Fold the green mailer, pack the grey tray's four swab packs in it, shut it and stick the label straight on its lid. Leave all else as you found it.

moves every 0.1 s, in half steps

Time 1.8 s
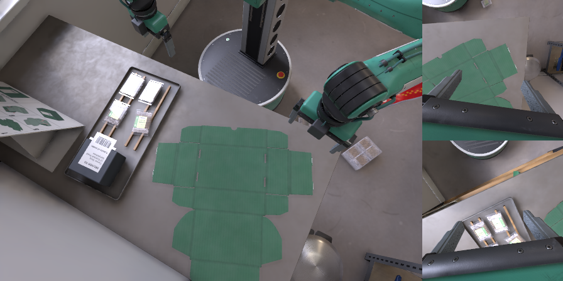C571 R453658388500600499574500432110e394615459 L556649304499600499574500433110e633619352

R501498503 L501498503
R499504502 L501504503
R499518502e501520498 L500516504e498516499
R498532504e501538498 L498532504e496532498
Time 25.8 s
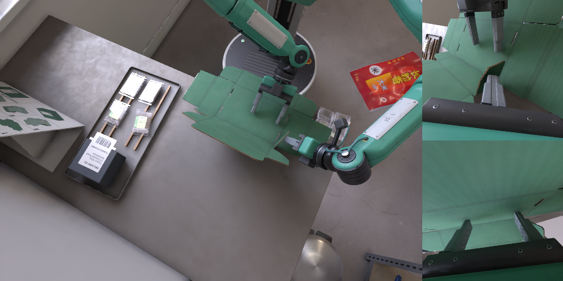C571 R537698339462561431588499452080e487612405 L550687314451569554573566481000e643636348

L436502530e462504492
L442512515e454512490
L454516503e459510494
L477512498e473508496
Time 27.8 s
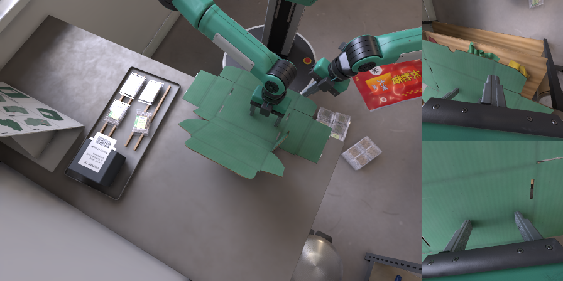C571 R537700338494599487587499452080e473625406 L570692355457590497577535446000e684627368

R499514502537502477500 L466530588450486475500e378478420
R499512502523500484500 L467554558461488484500e382526422
L476574518476492500500e425560453
L482556485485498509500e475552482
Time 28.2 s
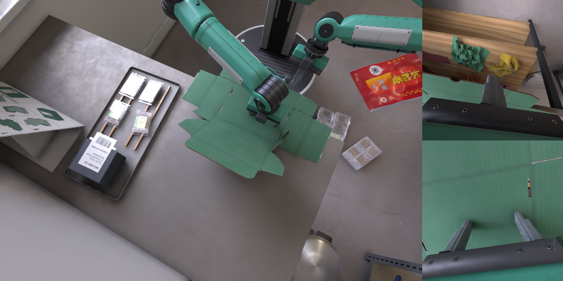C571 R536700338506599508587499451079e475631405 L565702370470589465584507446000e663630355

L481516469491502511500
L482484472493504510500
L488470483495502506500
L491460487494500504500
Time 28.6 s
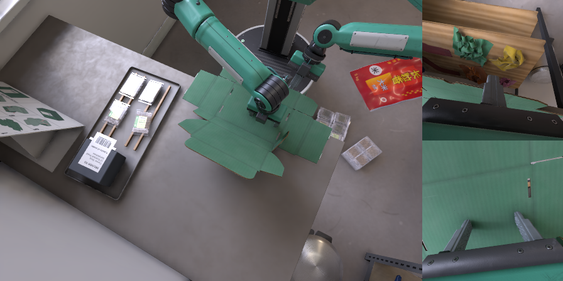C571 R536700338506600508587499451080e475630405 L561704365463584459583509444000e664632355

L490456484491500505500
L486452478489500506500
L483454475488500508500
L481460469492506514500
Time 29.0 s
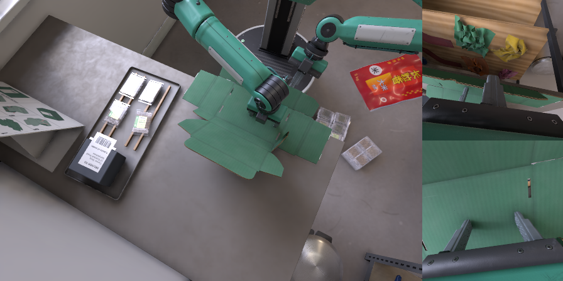C571 R536700338506600507587499450080e475630405 L559695362460580454582509444000e665629356

L479466469493512521500
L480472467495516524500
L480476467496518527500e552512530
L479482464496520527500
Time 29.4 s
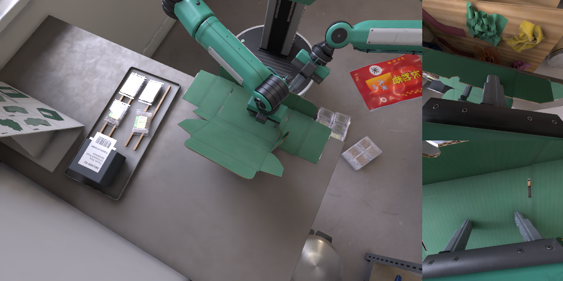C571 R536700338505600507587499450080e475630405 L555690356444571457574520435000e675631361

L477490463497520525500
L478498461497516521500
L480504462494512517500
L482508468496510514500
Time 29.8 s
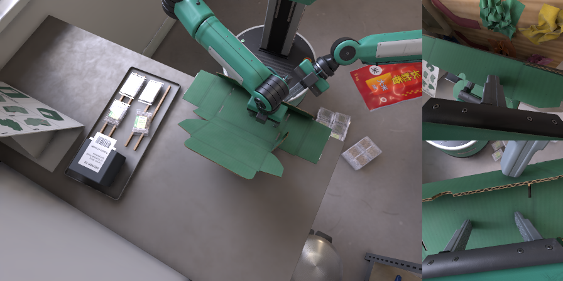C571 R536700338505600507587499450080e475630405 L551689349429560464561528426000e680635364

L486510474498508510500
L488508479
L490508482
hold
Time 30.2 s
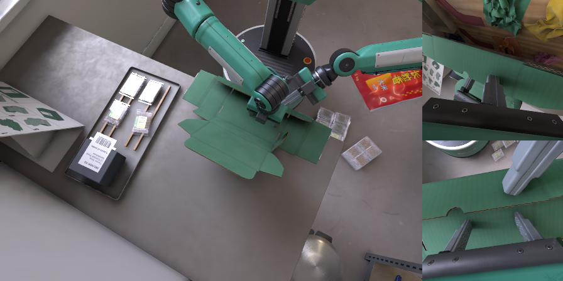C571 R536700338505600507587499450080e475630405 L549692345425557467557531424000e680637364

L502498496500500500500
L527488517512502497500
L556480536527506493500
L563490535535508492500
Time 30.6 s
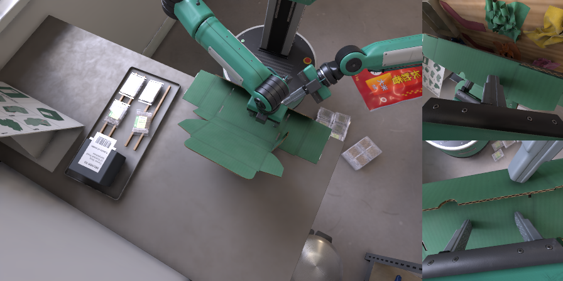C571 R536700338506600507587499450080e475630405 L555690348426562474556536426000e685632368

L554502520536508494500
L549512509537508495500e534502531
L554514503540510494500e537528530
L564518490545510494500e533548528
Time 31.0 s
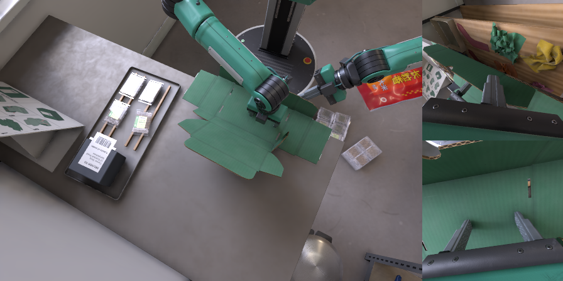C571 R536700338506600507587499450080e475630405 L565692351428569493554550433000e693632375

L573518476549510494500e525544522
L556512479538508498500e509526509
L526502490520504500500e503508503
hold
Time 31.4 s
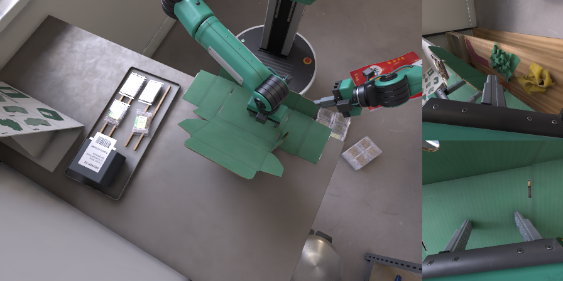C571 R536700338506600507587499450080e475630405 L578695347430569518552567447000e697637379

hold
L497496501
hold
L495496496
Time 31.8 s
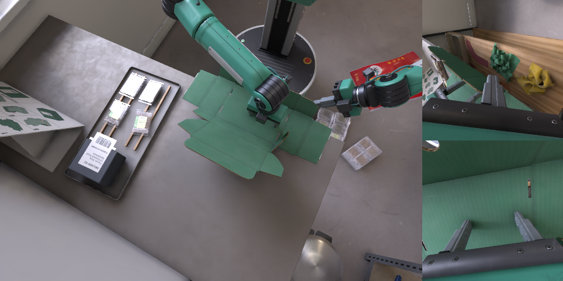C571 R536700338505600507587499450080e475631405 L577695347430569518552567447000e697638379

L481484474497502501500
L466472454
L454468452
L445472466
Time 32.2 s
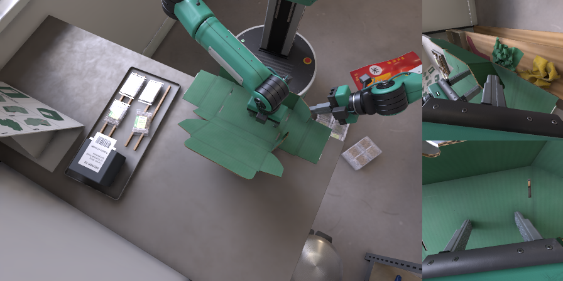C571 R536700338505600507587499450080e475631405 L570690338430569518551567446000e691636372

L438476487
L432484509e455480464
L434494529
L443502542
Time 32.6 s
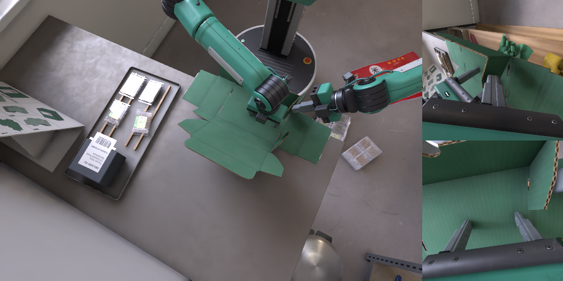C571 R536700338506600507587499450080e475631405 L557687341430569518552566446000e681632365

L463508547
L479510541
L492506523
L501500503
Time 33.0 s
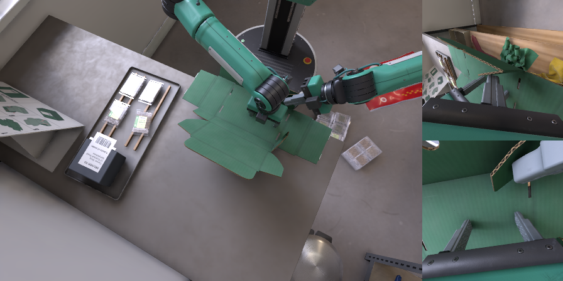C571 R536700338505600507587499450080e475631405 L553689347430569518551567446000e679632363

L513492471
L529486445
L555484433e524510515
R500508504 L566480431505494498500e525504518
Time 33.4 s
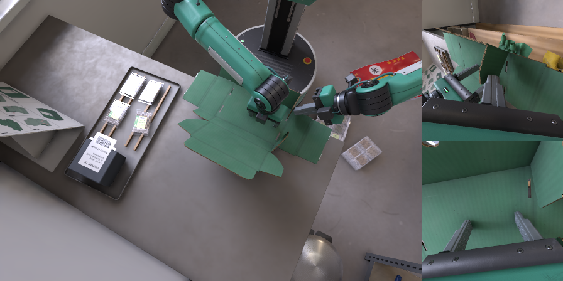C571 R536700338506600507587499450080e475630405 L561686336430569518552567446000e682633365

R500490504 L544464443533476486500e501480503
R491470509498500495460 L509446456557458476500
R451456530488502483460 L482440472567448469500
R410456553479504475460 L470452489563444467500
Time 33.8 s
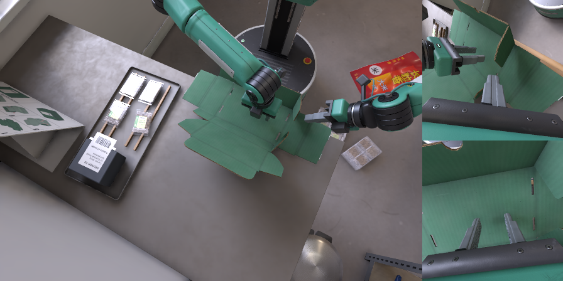C571 R530694342512599502586491450040e467628408 L563677327435572525573568493000e678628364

R386458567474504471460 L454470510559438463500e438446472
R388460568472504470464 L441486524556434460500e432434476
R391464565474504471500 L438494529555434457500
R391472560480504467500e379532634 L438500529552434458540
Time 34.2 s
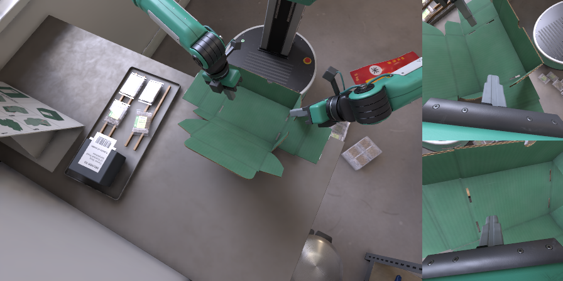C571 R510687354530594484581466452000e434628434 L553674331444578528579541545000e665615359

R395490547496506456500 L435520532543442464540
R395508533511508446500 L432542537536448470540
R397520523518508440500 L429564540526460477536e413482478
R404524509519508445500 L428578542516468483500e418508473
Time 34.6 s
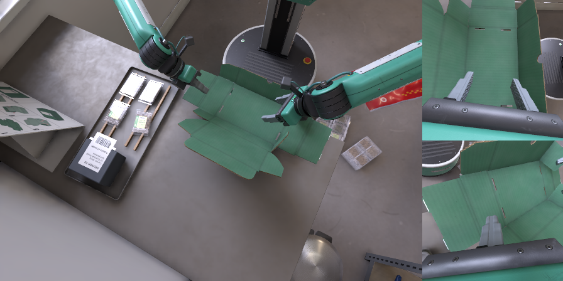C571 R485688362564575485558440445000e419642456 L537684339452583529559506581070e648608355

R414534472513504462500 L426586547509478489500e418528472
R432542438506502483500 L432582544505486494500e421532475
R452540427502500495500 L459564527503492497500
R467530441 L486542511
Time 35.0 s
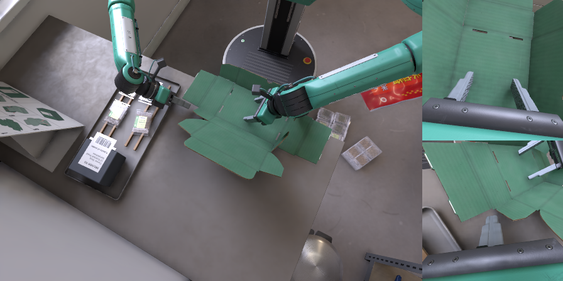C571 R470696350574566487548435442000e421652452 L525699346453584528551500586069e633612350

R486514467 L503518503
hold
hold
hold
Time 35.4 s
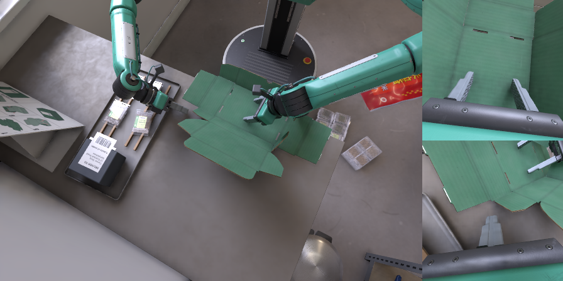C571 R469698348573567487549435442000e424654448 L525699346452583527551501586070e633613350

hold
hold
R503498497
hold
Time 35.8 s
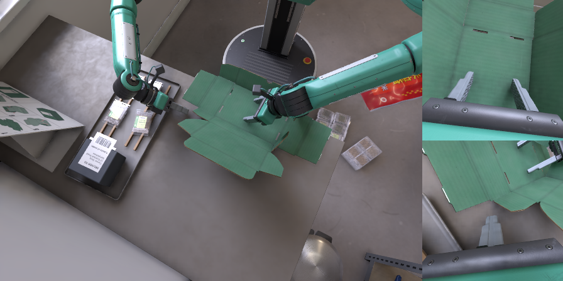C571 R470697347573567487549435442000e424653447 L525699346452583528551501586070e633613350

hold
hold
R536498475 L505514502
R566496457 L505516502
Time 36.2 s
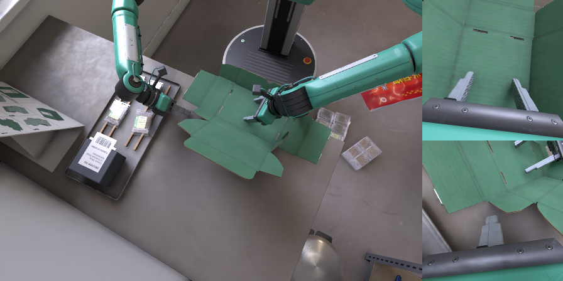C571 R474697344573567487549435442000e425654445 L525699346452583527551501586070e633614350

R570478481e517488473
R549458522 L505516502
R541448541
R547454532
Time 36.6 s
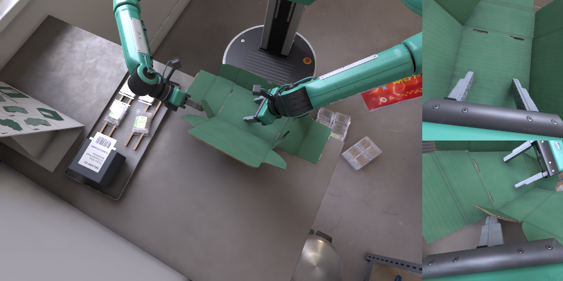C571 R485690347573567487549435442000e425650445 L525699346452583528551501586070e633614350

R558464509
R566476490
R565492473500500500500
R557502462e534498454
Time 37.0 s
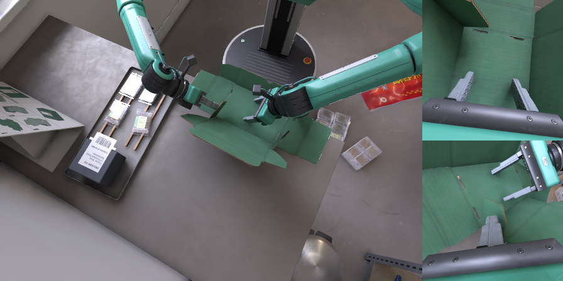C571 R497686344573567487549435442000e427648441 L525699346452583528551501586070e633614350

R543512458
R526516463
R511514481
R501502498
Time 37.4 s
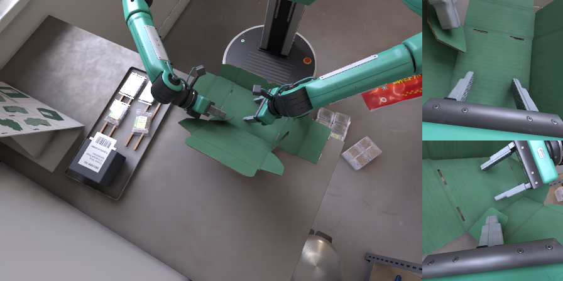C571 R502689338573567487549435442000e433649434 L525699346452583528551501586070e633614350

R485486524
R467476549
R441476566
R428484571497500503500
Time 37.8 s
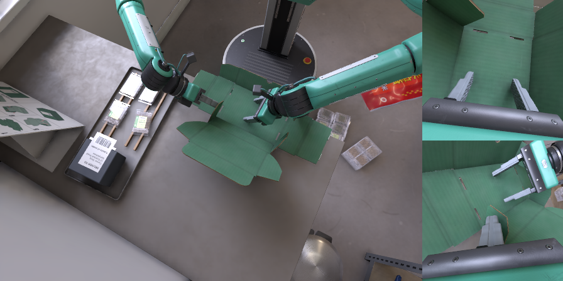C571 R493685349573567486549435442000e426647443 L525699346452583528551501586070e633614350

R446498579475500515500e441488601
R475512588452500529500e440482618
R493520593438498535500e446484629
R497522593438498535500
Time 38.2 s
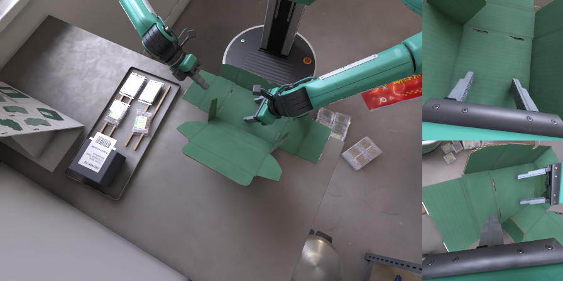C571 R488688367558572461563431466000e414644467 L525699346452583528551501586070e633614350

R508520594448498531500
R520522595461498522500
R538528601479498512500
R555530596
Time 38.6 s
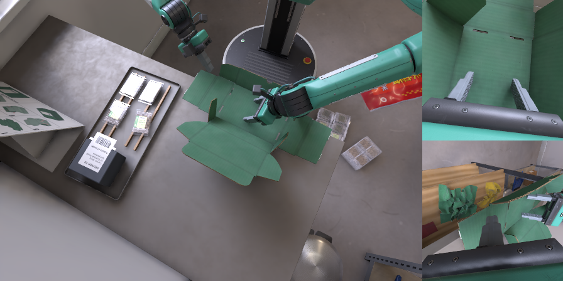C571 R493693387548568445573434482000e410645488 L525699346452583528551501586070e633614350

R577522548
R585508493500500500500e512512422
R548488454e512494422
R503472440
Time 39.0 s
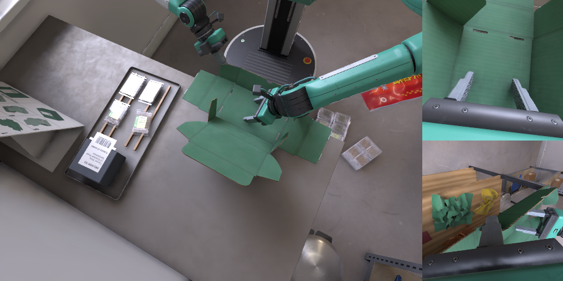C571 R505693385548568445573434482000e411647479 L525699346452583528551501586070e633614350

R483466435
R492466435
R516474437
R538482445
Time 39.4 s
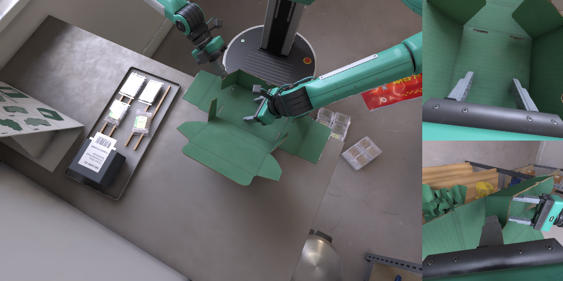C571 R506687372548568445573434482000e413644470 L525699346452583528551501586070e633614350

R557494456e529494423
R563502472e530500430
R558510489
R544512500
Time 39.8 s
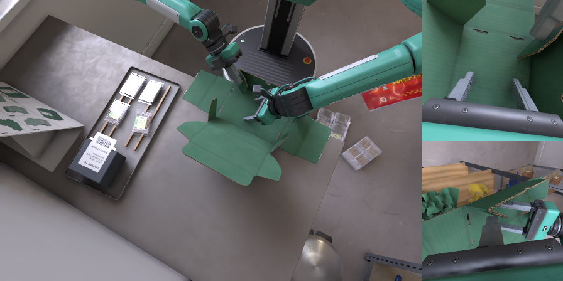C571 R517688367548568445573434482000e418644456 L525699346452583528551501586070e633614350

R524508505
R505502502
R472490498
R439482499
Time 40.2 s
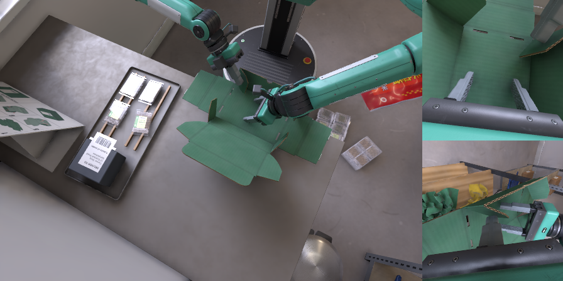C571 R516688367548568445573434482000e419644456 L525699346452583528551501586070e633614350

R415484514
R408488528
R439492523e480490559
hold
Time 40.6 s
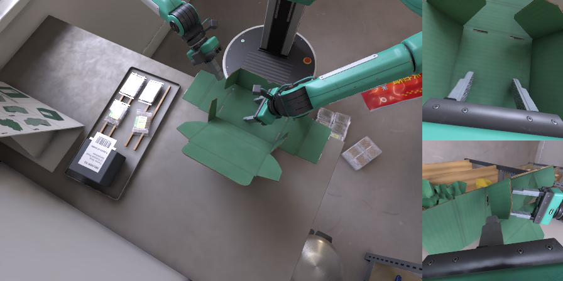C571 R500685372548568445573434482000e413642471 L525699346452583528551501586070e633614350

R500500500
hold
hold
hold
R500500500
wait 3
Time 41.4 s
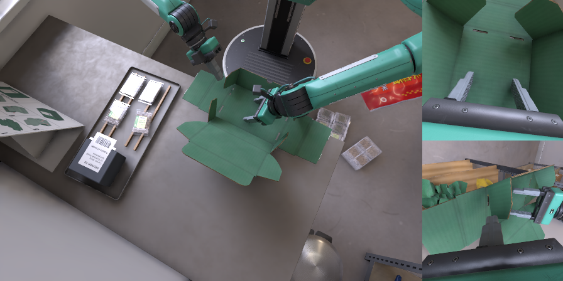C571 R500686372548568445573434482000e413642471 L525699346452583528551501586070e633614350

R501520540494506519500
R503540580485510537500
R503552594481512542500
R502560578480512539500
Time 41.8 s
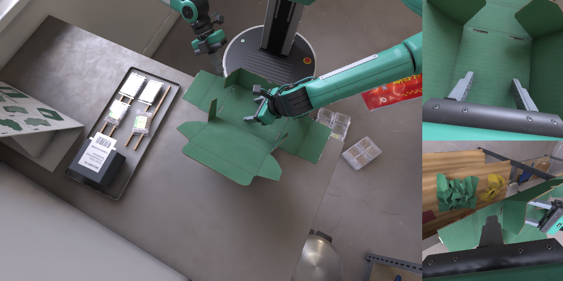C571 R501693384531571437584448482000e412644476 L525699346452583528551501586070e633614350

R498578543482510529500
R493586506486506520500
R482562472492502512500
R474516455
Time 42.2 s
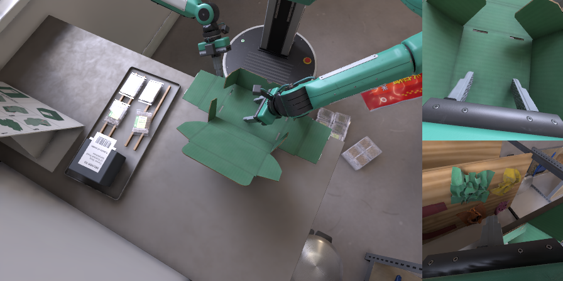C571 R499708387516568429590460482000e413656475 L525699346452583528551501586070e633614350

R481478465
R494458484501500498500
R510448492499496493500e496470500
R521448488497492488500e496472500
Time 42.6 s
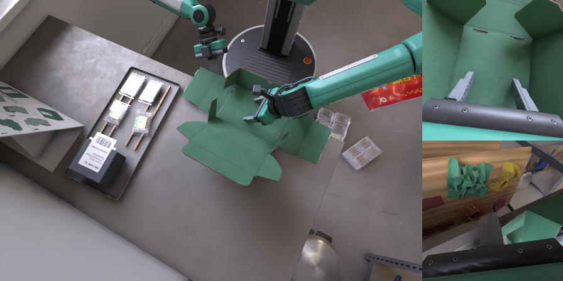C571 R497702383518568429590459483000e412651475 L525699346452583528551501586070e633614350

R532452482495484478500e496474505
R540458479496480470500e498484504
R545466479499478464500e500492500
R544470476500480462500e502490492
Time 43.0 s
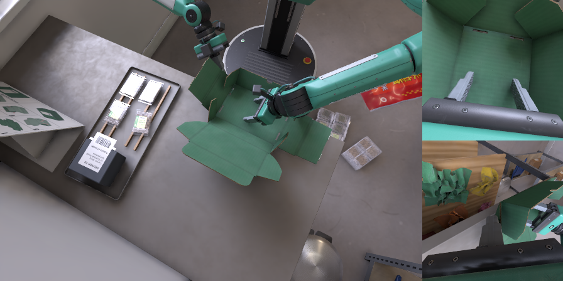C571 R503694380536562430583445494000e412647476 L525699346452583528551501586070e633614350

R534470469508484464500
R521470463515490467500
R521478455517496473500
R526492453515498481500
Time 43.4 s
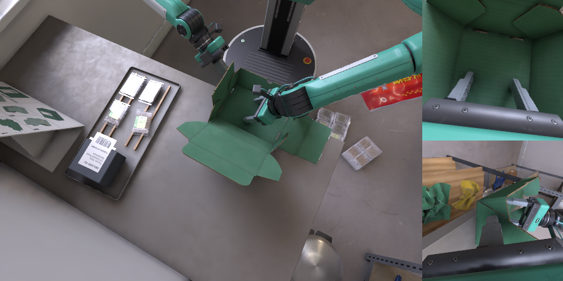C571 R509688372559554440566425496000e413641470 L525699346452583528551501586070e633614350

R523500469511500490500
R506500487501500498500
R472500503479498508500
R443502509461500513510
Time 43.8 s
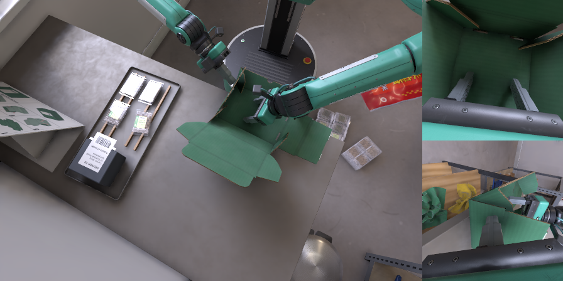C571 R510687368561552440564423498000e414641468 L525699346452583528551501586070e633614350

R438502507472518505507
R445498499492538490500
R452498494504546477500
R452498494505548476506
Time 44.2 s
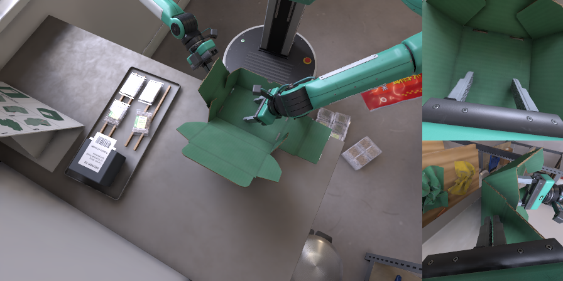C571 R498688369548543424560420493004e412655481 L525699346452583528551501586070e633614350

R452498494505548476500
R447496491502546477525 L505512502
R427498478499530482500 L505496504
R412500466497512488500 L509470500501502498538
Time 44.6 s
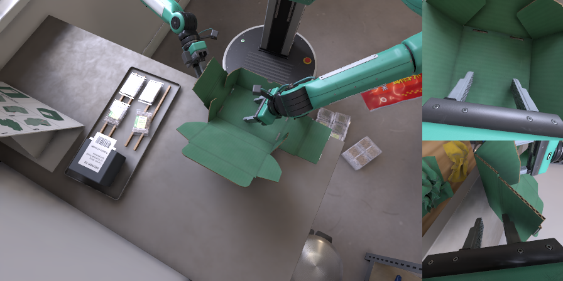C571 R485687366530538413542412476035e413666489 L525699346452583528551500586070e633613350

R435498473 L527434484506502507500
R477496492 L549406465512500521500
L562404451521500536500e609552512
L562414447529500548500e604580512
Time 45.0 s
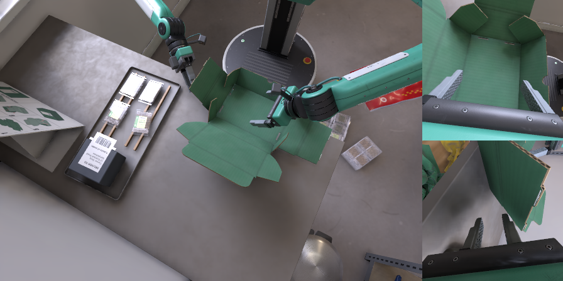C571 R477687363531536412539411477035e412663491 L533683340442574535551500586108e649617352

L551444455530500555500e584598510
R500500500 L541474468529500557500e562606509
L534498478526502558500e544608509
Re500500496 L530508483523500555500e529602509
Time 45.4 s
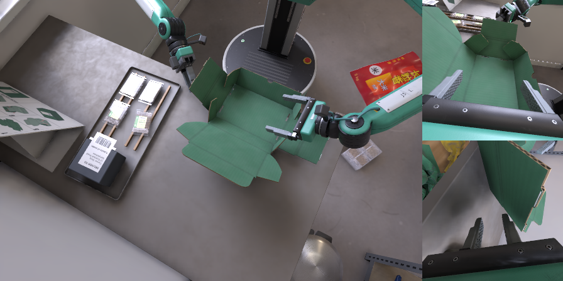C571 R477687363530536412539411477035e412663491 L542676332420538547552502585108e664637354

L520518489516500538500e511572505
L507522499
L499522502
L498520504
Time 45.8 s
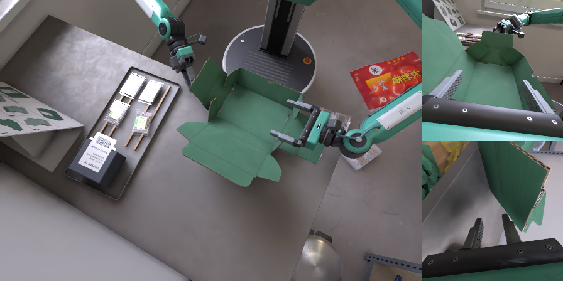C571 R477687363531536412539411477035e412663491 L544680331416521549551505586108e665646355

L501514503
hold
hold
hold
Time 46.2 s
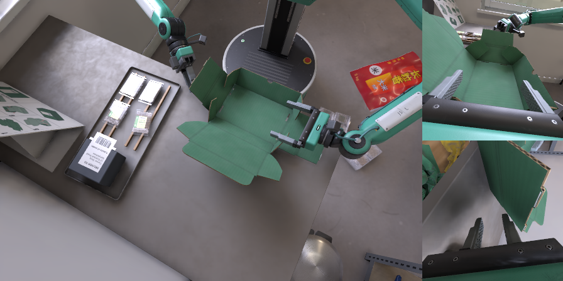C571 R477687363531536412539411477035e412663491 L544681330416521550551504586107e665647355

L500508504500500500500
L500510504500500500496
hold
L497512507499498502484
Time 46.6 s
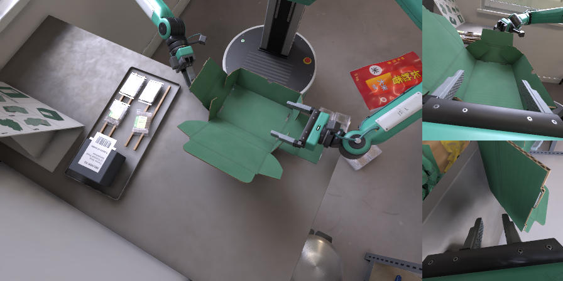C571 R477687363531536412539411477035e412663491 L545681330416521550552504586103e665647355

L496514509
L496514509497500501485
L495516511
L495514511499500502486
